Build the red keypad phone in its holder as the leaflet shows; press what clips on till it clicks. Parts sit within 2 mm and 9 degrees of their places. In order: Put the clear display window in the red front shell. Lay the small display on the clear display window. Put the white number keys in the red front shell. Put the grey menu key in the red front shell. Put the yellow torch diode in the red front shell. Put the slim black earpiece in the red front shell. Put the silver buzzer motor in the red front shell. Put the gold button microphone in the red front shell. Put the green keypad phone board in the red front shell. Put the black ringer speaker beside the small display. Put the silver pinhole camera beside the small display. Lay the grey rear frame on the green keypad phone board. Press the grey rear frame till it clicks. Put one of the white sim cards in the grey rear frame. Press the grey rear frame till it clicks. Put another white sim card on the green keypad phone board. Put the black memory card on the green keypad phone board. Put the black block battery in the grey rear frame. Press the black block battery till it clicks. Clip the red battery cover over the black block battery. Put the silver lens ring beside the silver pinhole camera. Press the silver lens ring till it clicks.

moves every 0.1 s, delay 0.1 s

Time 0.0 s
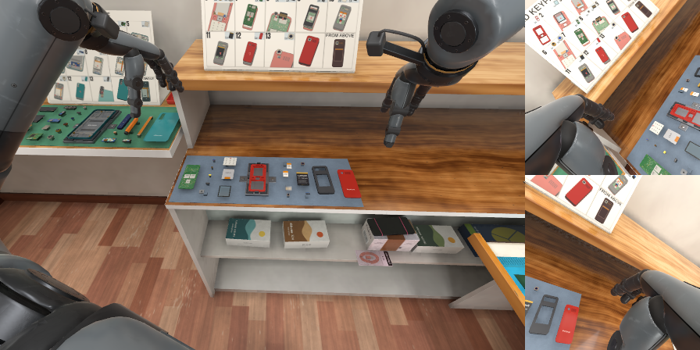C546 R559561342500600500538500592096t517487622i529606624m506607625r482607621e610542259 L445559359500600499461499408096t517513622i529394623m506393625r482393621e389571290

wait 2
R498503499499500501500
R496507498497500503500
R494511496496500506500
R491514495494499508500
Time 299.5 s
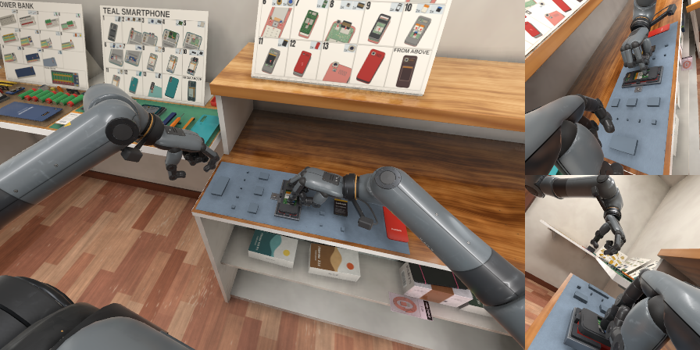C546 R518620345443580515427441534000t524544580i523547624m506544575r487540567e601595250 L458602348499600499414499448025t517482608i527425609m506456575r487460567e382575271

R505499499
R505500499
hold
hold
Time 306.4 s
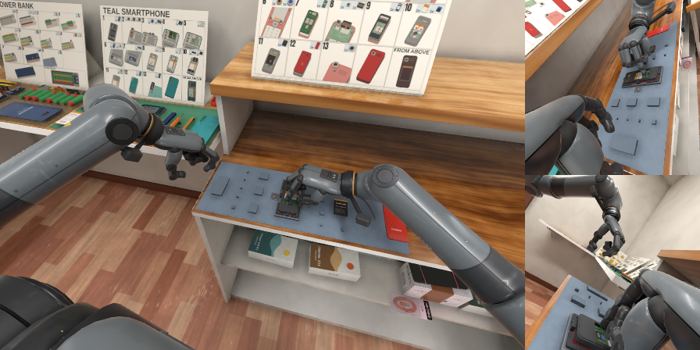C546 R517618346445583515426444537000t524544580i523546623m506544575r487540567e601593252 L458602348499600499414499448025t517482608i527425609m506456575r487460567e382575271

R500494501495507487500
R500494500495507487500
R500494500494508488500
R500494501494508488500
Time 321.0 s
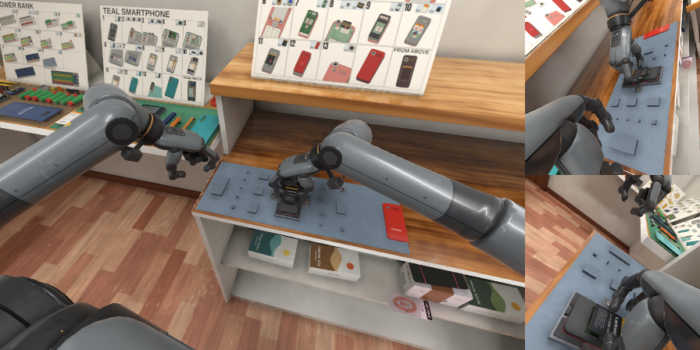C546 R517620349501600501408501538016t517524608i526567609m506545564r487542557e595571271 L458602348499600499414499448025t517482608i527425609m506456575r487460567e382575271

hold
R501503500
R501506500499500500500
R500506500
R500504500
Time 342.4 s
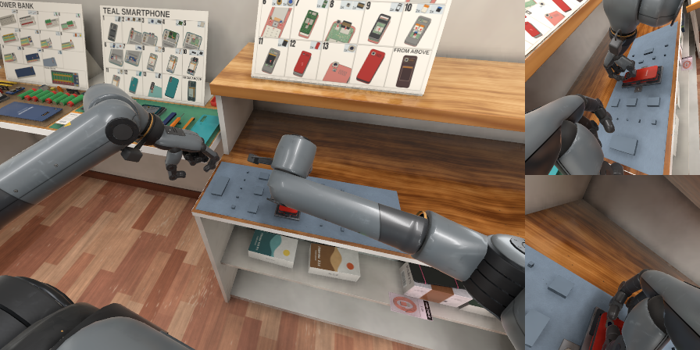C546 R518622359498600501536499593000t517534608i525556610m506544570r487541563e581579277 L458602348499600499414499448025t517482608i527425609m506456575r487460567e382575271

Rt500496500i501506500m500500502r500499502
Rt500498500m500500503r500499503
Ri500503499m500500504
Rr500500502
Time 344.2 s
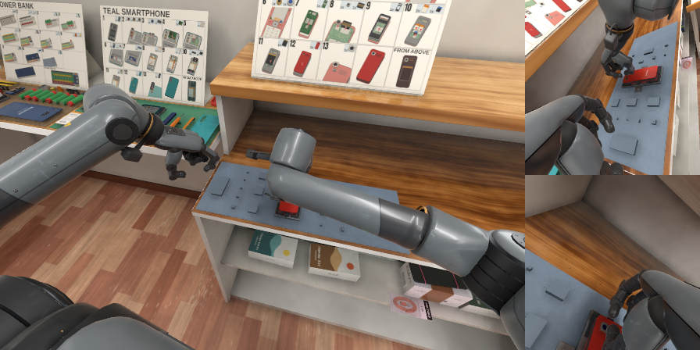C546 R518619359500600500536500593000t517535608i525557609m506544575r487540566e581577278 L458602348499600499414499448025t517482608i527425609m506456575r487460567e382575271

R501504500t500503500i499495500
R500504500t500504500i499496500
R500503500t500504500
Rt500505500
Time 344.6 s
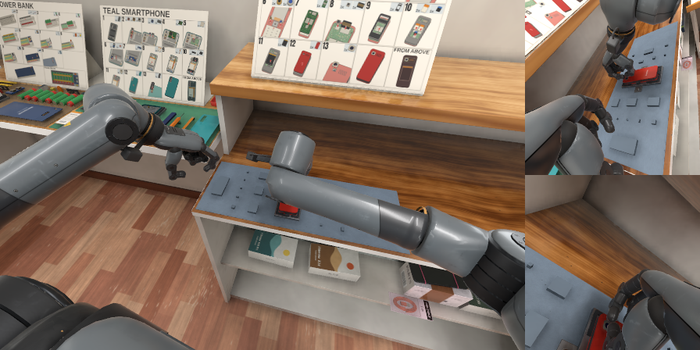C546 R518621359500600500536500593000t517539608i524552609m506544575r487540566e581577277 L458602348499600499414499448025t517482608i527425609m506456575r487460567e382575271

Rt500501499i500498499m500500499
Rr500500499
Rt501501499
Rm500500499
R500501500
R500503500t500501499
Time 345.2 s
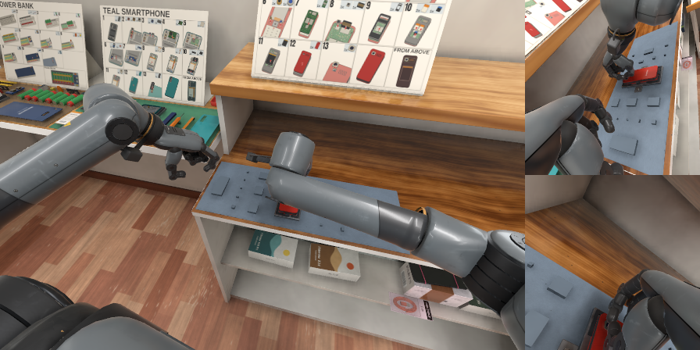C546 R518621359500600500536500593000t517539608i524551609m506544574r487540565e581577277 L458602348499600499414499448025t517482608i527425609m506456575r487460567e382575271

R500505499
R500506499
R500507500
R500509500
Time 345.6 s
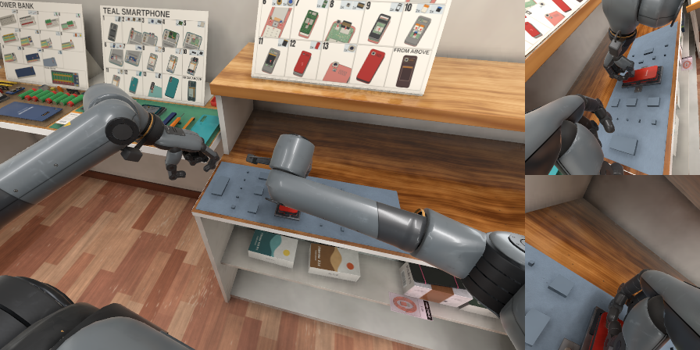C546 R518622360500600501536499593000t517540607i524551608m506544573r487540565e581578277 L458602348499600499414499448025t517482608i527425609m506456575r487460567e382575271

R500509500499500500500
R501510500
hold
hold
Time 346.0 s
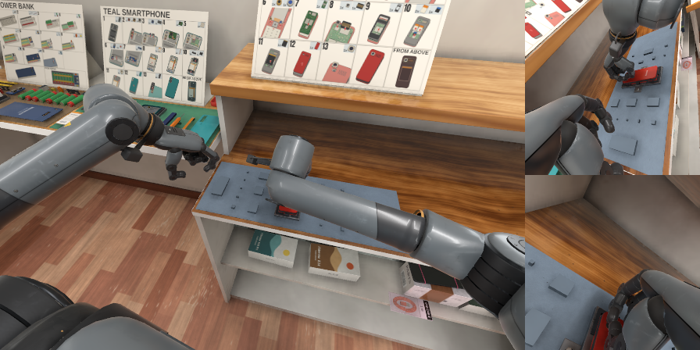C546 R518623360499600501536499593000t517539606i524551608m506544573r487540565e581578278 L458602348499600499414499448025t517482608i527425609m506456575r487460567e382575271

R501501499t501506499i499495498m500500499r500500499
R501493499t502512495i499489494m500500497r500500497
R503486497499498500500t504518490i499483488
R507480493500495500500t505518489i499484487
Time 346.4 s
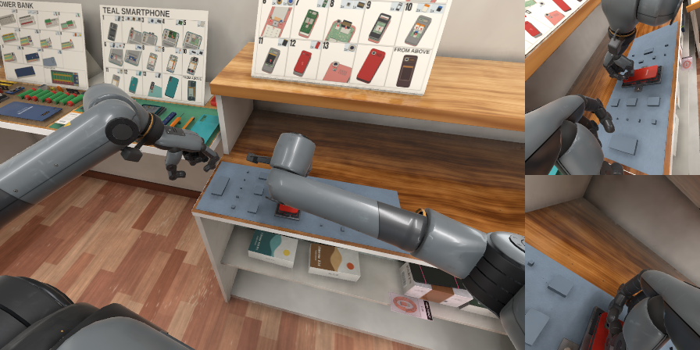C546 R519620359499600500535500594000t516542606i524549608m506544571r487540563e582577277 L458602348499600499414499448025t517482608i527425609m506456575r487460567e382575271

R513481487500492500500t504507496i500494495e523491491
R518484482500489500500t501488504i501515503m500500503r500500503
R524485476500485500500t500473505i503530505m500500504r500500504
R528486472500482500500t501483504i501511503m500500504
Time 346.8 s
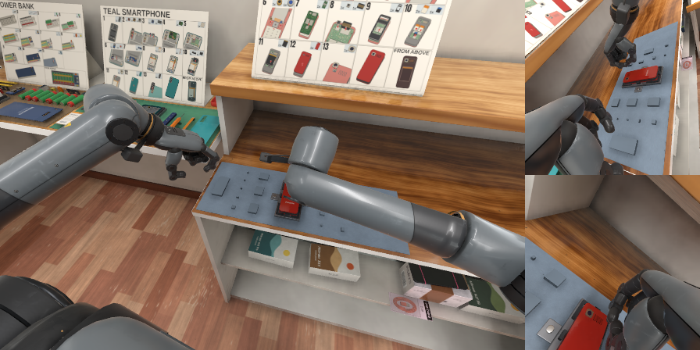C546 R526613351500600501519499598003t516533609i525561610m506544573r487540565e594575270 L458602348499600499414499448025t517482608i527425609m506456575r487460567e382575271

R530488469499480500500t501499499i500499499
R530489469499480500500t502503497i500496497
R530489470499480500500t501496498i501507498e537486460
R530489470499481500500t500487500i501515499
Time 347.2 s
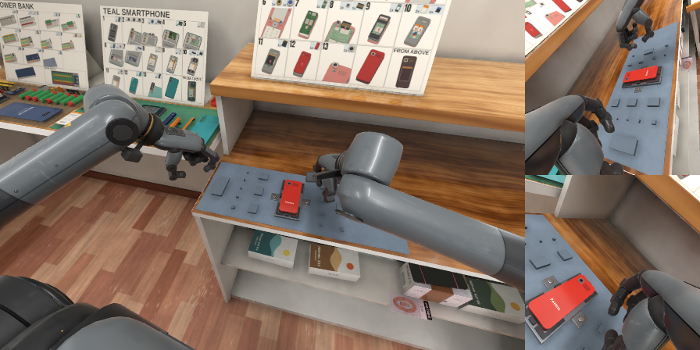C546 R539607338500600501489499599011t517527608i526565609m506544575r487540566e611571254 L458602348499600499414499448025t517482608i527425609m506456575r487460567e382575271

R528489472499482500500t500486505i501517506
R524490476499484501500t500483512i501518514
R518492482499488501500t500481514i501514514
R512494489500492500500t500485510i501512509
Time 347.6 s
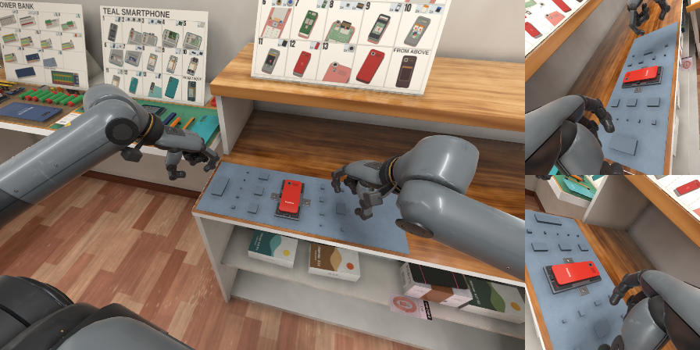C546 R549603328499600500467500594043t517506620i527588622m506544575r487540566e621565239 L458602348499600499414499448025t517482608i527425609m506456575r487460567e381575271

R505497495i500507503
hold
Rt500499500
hold
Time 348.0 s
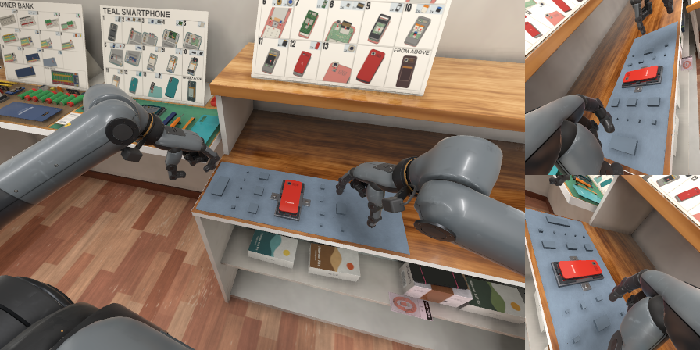C546 R551603326500600501464499593055t517498624i528595625m506544575r487540566e622564237 L458602348499600499414499448025t517482608i527425609m506456575r487460567e382575271

hold
hold
hold
hold
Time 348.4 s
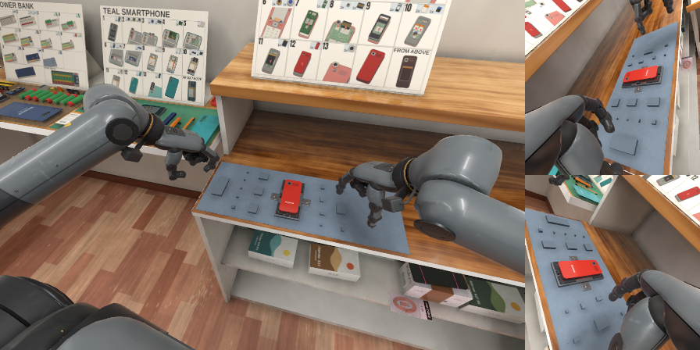C546 R551603327500600500464499593055t517497624i528595625m506544575r487540566e622564237 L458602348499600499414499448025t517482608i527425609m506456575r487460567e382575271

hold
hold
hold
hold
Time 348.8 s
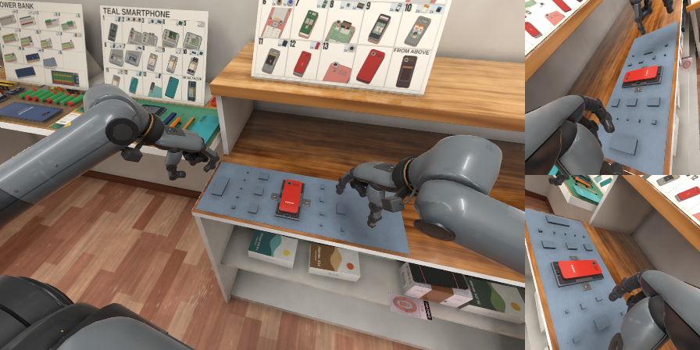C546 R551603327500600500464499593055t517497624i528595625m506544575r487540566e622564237 L458602348499600499414499448025t517482608i527425609m506456575r487460567e382575271

done
